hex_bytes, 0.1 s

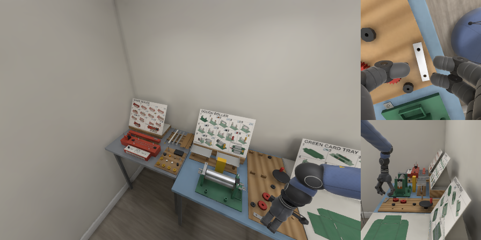R 455 768 232, -1 100 0, -77 -1 -64, 32, tips 0 -28 158, 15 27 160, -15 26 160. Base. Camera 829, 0 56 83, 100 1 0

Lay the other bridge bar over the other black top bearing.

7FC7FD88B800800800C91800800800800800800800800800800800800
